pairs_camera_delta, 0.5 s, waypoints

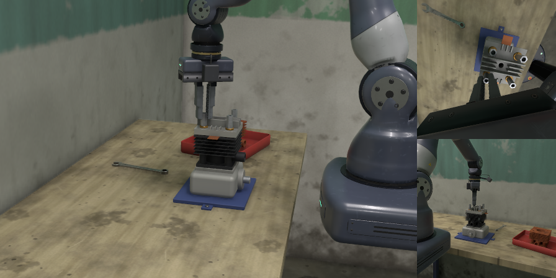R -10 -57 1237, -4 96 28, 96 -5 29, 12. Base. Camera 1238, 3 -96 -27

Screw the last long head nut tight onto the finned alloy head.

position x=+0 y=-1 z=+0 rotation rx=-1.6 ry=+32.5 rz=+9.5 grip=-11 | base forward=+0 left=+0 turn_left=+0.0
